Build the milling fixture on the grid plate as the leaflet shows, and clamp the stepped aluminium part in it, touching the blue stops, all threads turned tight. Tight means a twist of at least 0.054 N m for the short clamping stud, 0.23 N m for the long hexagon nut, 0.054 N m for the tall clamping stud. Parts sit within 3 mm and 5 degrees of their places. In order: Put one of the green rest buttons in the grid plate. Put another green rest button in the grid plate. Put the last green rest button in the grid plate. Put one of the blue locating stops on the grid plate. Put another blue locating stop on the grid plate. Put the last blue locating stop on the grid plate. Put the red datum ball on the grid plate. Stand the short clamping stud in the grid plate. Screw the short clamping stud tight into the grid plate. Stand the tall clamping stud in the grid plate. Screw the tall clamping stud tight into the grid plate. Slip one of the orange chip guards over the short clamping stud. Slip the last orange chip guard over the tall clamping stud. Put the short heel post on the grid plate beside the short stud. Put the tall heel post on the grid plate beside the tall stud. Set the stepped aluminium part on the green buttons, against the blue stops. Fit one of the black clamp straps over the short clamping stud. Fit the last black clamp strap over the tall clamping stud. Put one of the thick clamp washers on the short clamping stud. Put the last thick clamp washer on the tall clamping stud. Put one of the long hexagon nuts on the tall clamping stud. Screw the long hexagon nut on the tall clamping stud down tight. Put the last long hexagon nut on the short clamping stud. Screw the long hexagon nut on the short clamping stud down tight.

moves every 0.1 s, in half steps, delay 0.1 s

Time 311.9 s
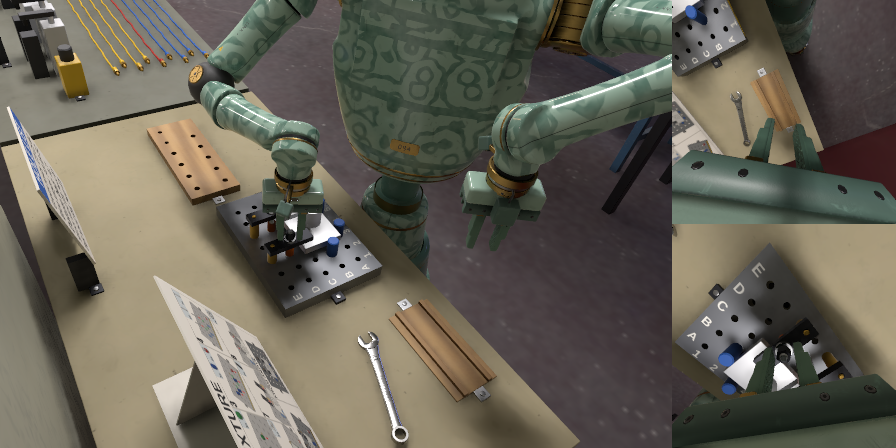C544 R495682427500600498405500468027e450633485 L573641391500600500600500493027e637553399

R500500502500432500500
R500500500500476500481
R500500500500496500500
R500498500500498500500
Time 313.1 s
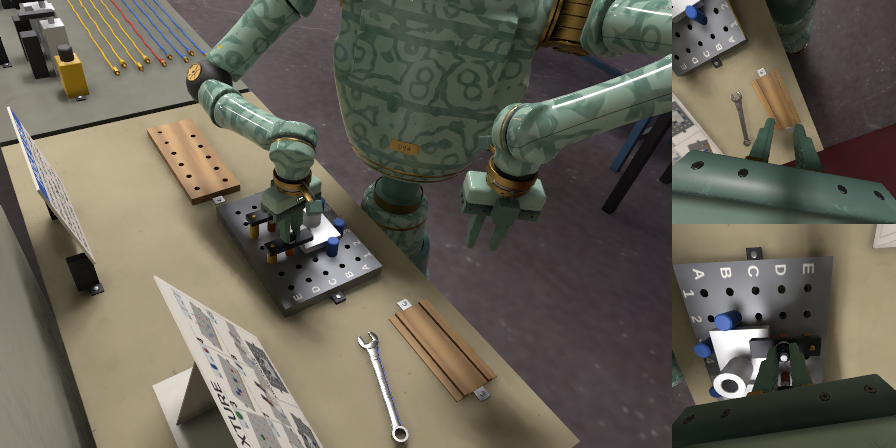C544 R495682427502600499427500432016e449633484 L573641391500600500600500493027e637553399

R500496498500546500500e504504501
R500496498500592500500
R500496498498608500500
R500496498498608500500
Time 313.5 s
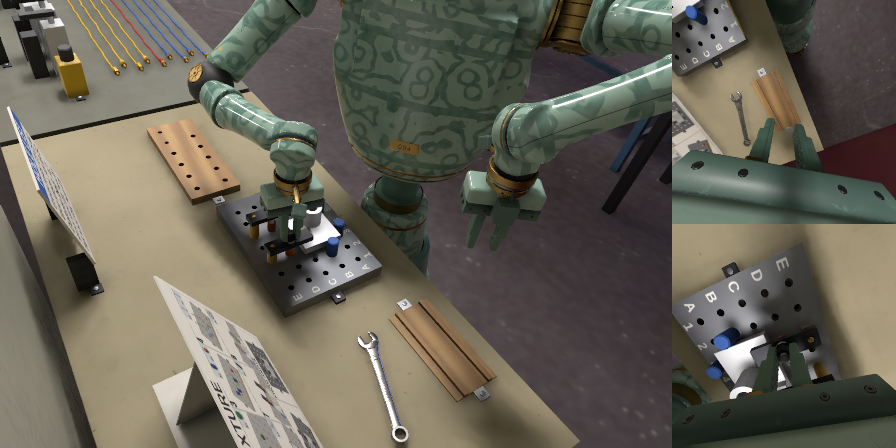C544 R495682428501600498401500489016e450633485 L573641391500600500600500493027e637553399

R500496498498610500500e506506501
R498496498498610500500
R498496498498610500500
R498496498498610500500
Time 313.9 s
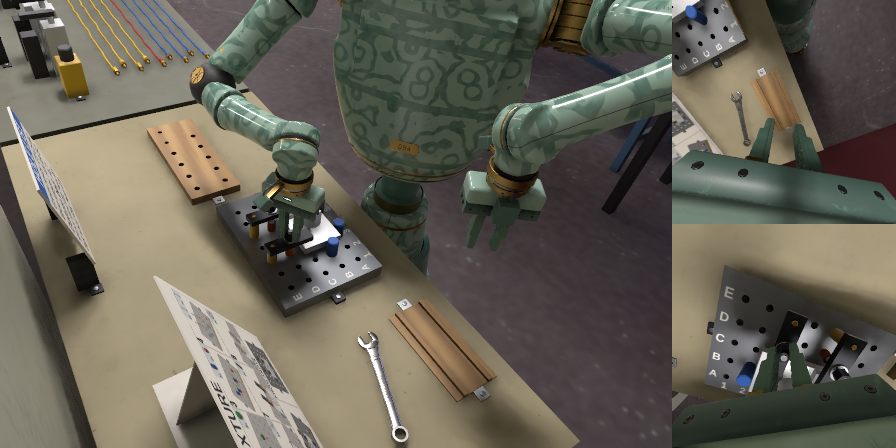C544 R495682428499600499419500558016e451634484 L573641391500600500600500493027e637553399

R498496498498608500500e504504499
R498496498498608500500
R498496498498610500500
R498496498498610498500
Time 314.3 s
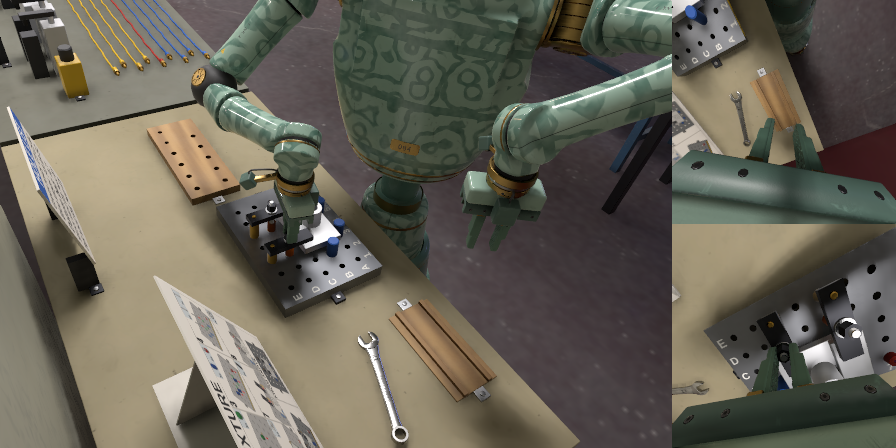C544 R495682428498600500487499599016e451634484 L573641391500600500600500493027e637553399

R498496500498610500500e504504501
R500498500498610500500
R500498500498610498500
R498498500498610498500
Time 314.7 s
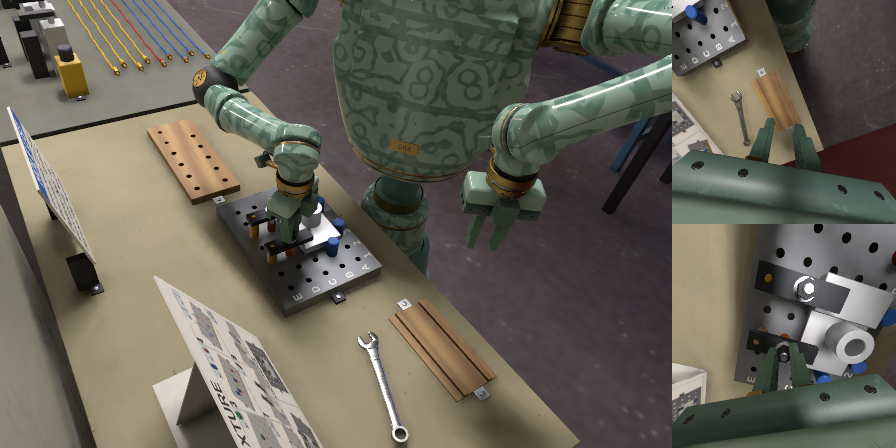C544 R495683428499600502565499576016e452635484 L573641391500600500600500493027e637553399

R500498500498608500500e500502502
R500498500498608500500
R500498500498610500500
R500498500498610500500e499502504
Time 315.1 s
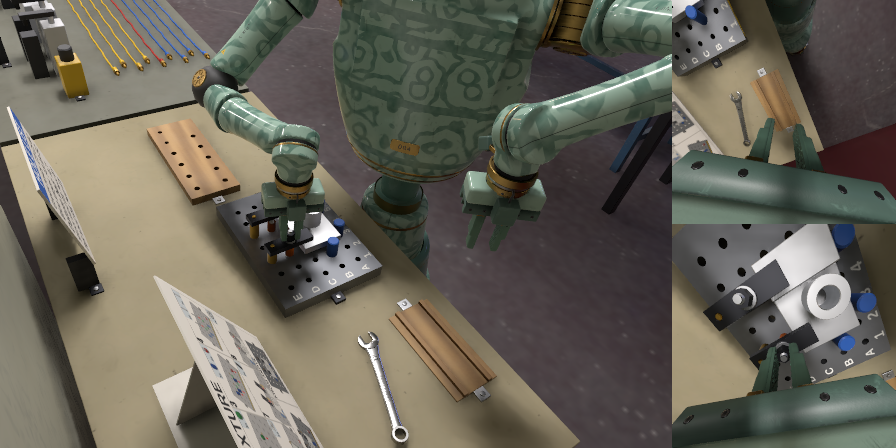C544 R495683428500600502600500504016e452635484 L573641391500600500600500493027e637553399

R500498500498610498500
R500498500498610500500
R500498500498610500500e501502506
R500498500498604498500
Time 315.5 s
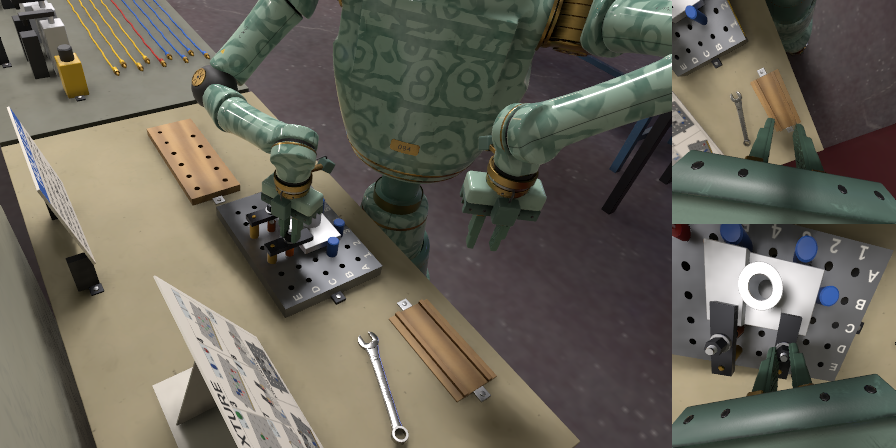C544 R495683428501600502571500430016e452635484 L573641391500600500600500493027e637553399

R500498500498566500500
hold
hold
hold
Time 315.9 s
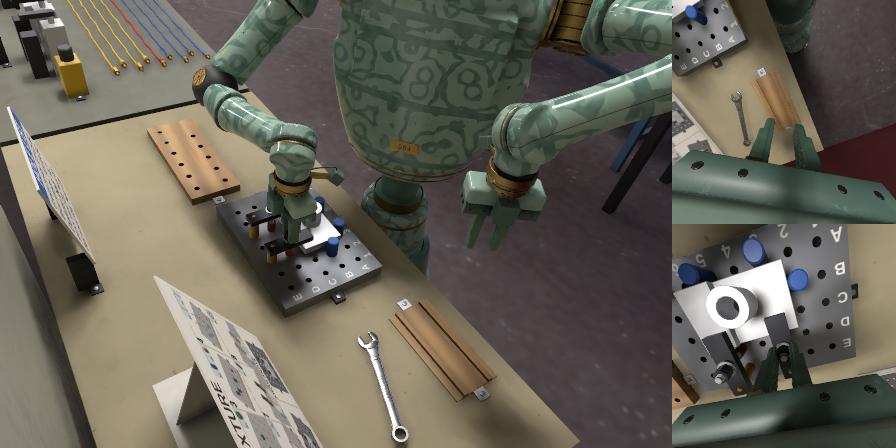C544 R495683428502600501549500413016e452635485 L573641391500600500600500493027e637553399

hold
R500498500498504500511
hold
R500498500
R500498500500500500500
hold
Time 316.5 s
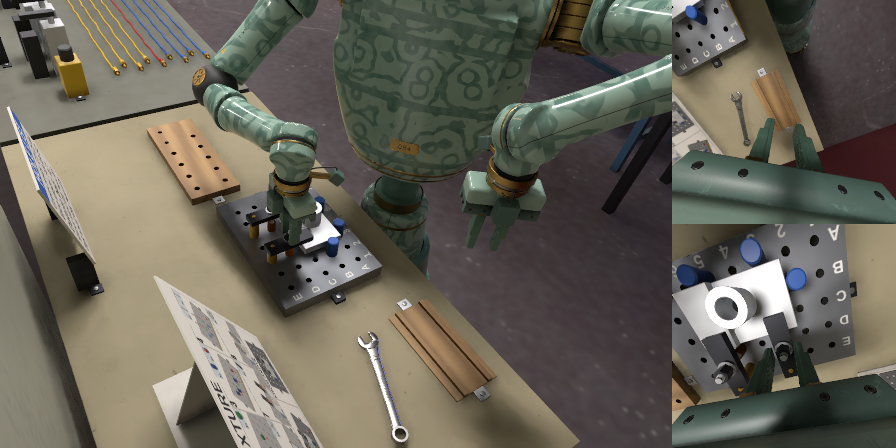C544 R495682427501600501548500412027e452635485 L573641391500600500600500493027e637553399

hold
hold
R500500502
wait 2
R500484500
R500464502
R495442505500496500500
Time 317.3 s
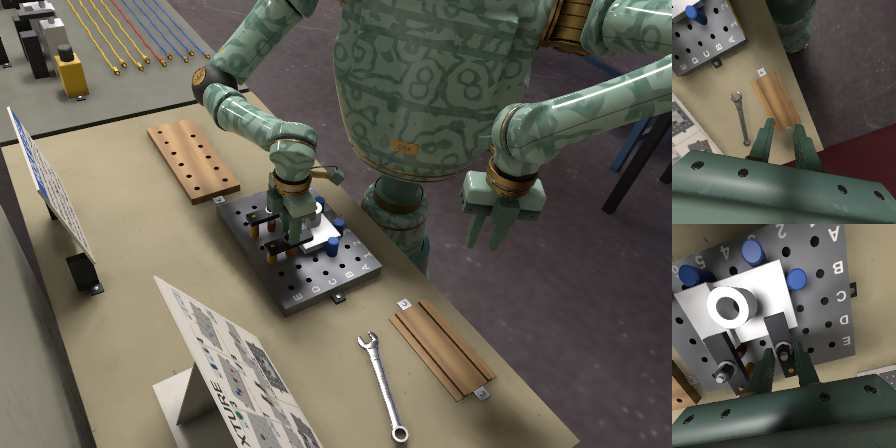C544 R495680428501600501548500412027e450633484 L573641391500600500600500493027e637553399

R488428511500488500533
R472422524502478500500e457452499
R455422538502470500500e449446519
R442432548502464500500e443444540
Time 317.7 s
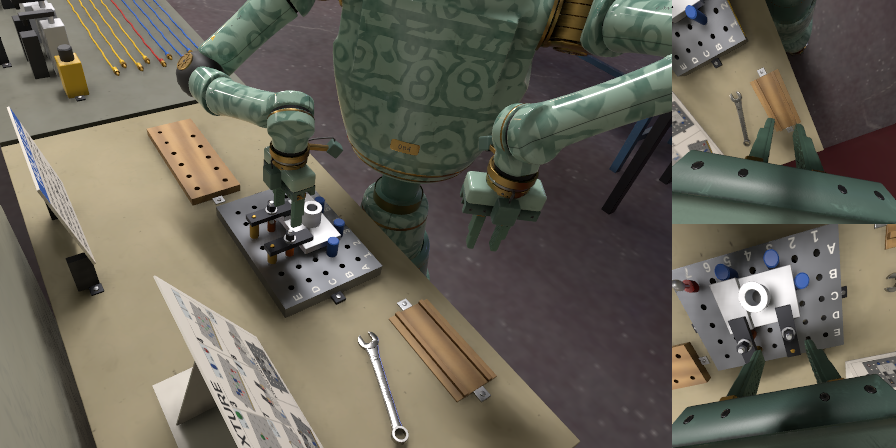C544 R491664431502600500558499419060e441623484 L573641391500600500600500493027e637553399

R434446556502464500500e447448560
R427464562502466502500e454454583
R427482562502470502500e462456593
R446502546502482500500e479472576
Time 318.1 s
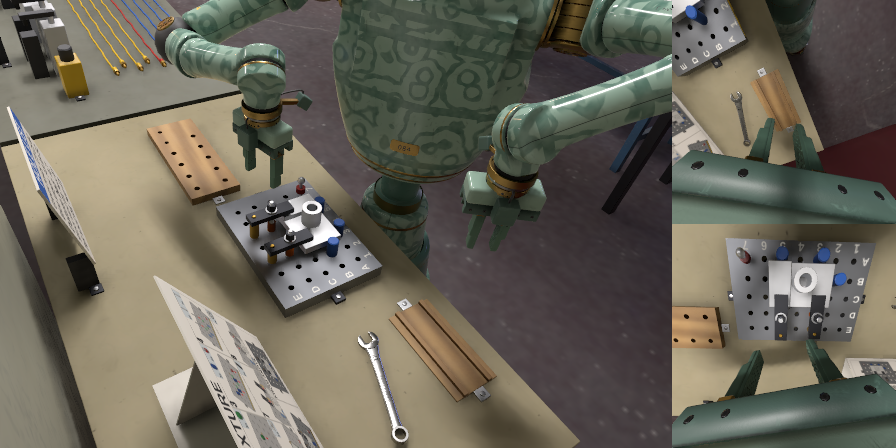C544 R474654445501600501579499438060e431613501 L573641391500600500600500493027e637553399

R469516527
R486514511
hold
hold
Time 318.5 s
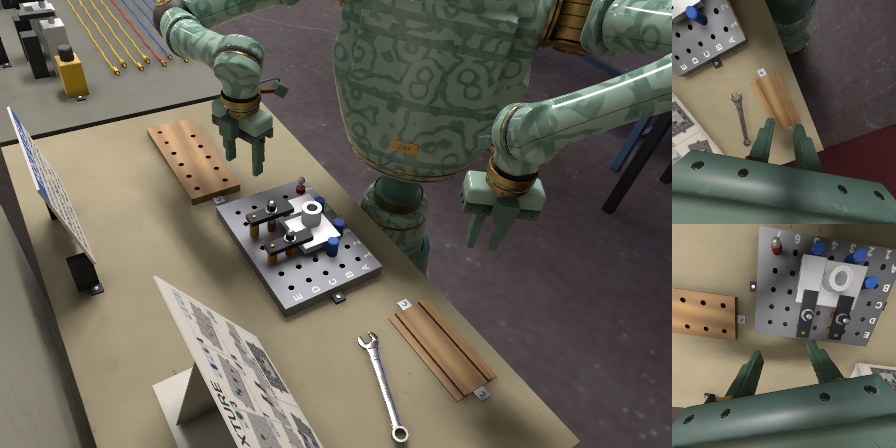C544 R470656448502600501580499440060e430611507 L573641391500600500600500493027e637553399

R498500502
hold
hold
hold
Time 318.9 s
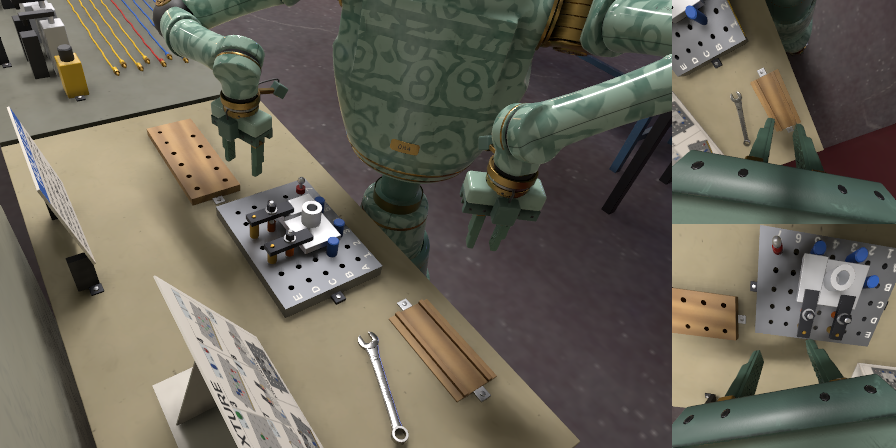C544 R470656448502600501580499440060e430611508 L573641391500600500600500493027e637553399

hold
hold
hold
hold
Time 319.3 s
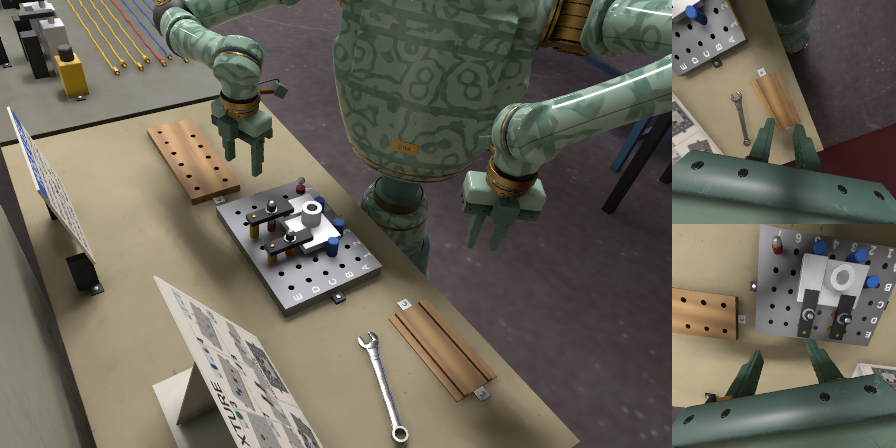C544 R470656448502600501580500440060e430611508 L573641391500600500600500493027e637553399

hold
hold
hold
hold
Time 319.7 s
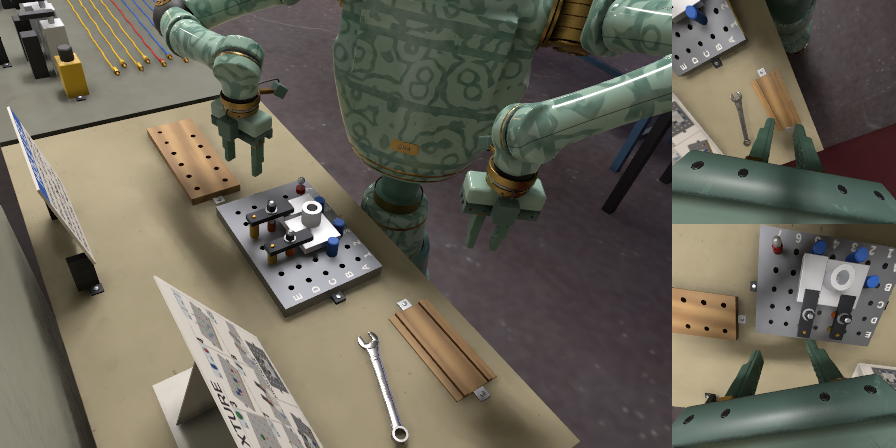C544 R470656448502600501580500440060e430611508 L573641391500600500600500493027e637553399

done
